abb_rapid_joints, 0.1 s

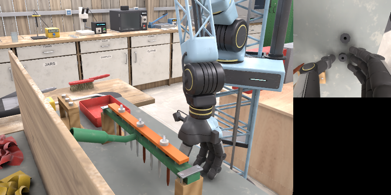R joints 21 39 27 125 -42 25 -105, 578 19 26, 0 0 -100, -82 57 0, 46, tips 0 -32 176, 30 29 178, 0 37 178, -30 29 178. Torso joints 524. Camera 1210 144 495, -85 -38 -36, -40 92 -1
MoveAbsJ [20.7,38.9,26.8,125.4,-42.5,24.7,-105.0], vmax, fine, tool0;
g_MoveTo 46.3;
Set_thumb [0.0,-32.2,175.7];
Set_index [30.3,28.7,178.2];
Set_middle [0.0,37.5,178.0];
Set_ring [-30.3,29.1,178.1];
Set_torso [523.6];

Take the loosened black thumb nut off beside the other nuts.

MoveAbsJ [23.1,36.6,29.7,125.5,-40.2,27.1,-107.0], vmax, fine, tool0;
g_MoveTo 43.3;
Set_thumb [0.0,-32.8,175.9];
Set_index [30.3,29.2,178.4];
Set_middle [0.0,33.5,178.0];
Set_ring [-30.3,29.4,178.0];
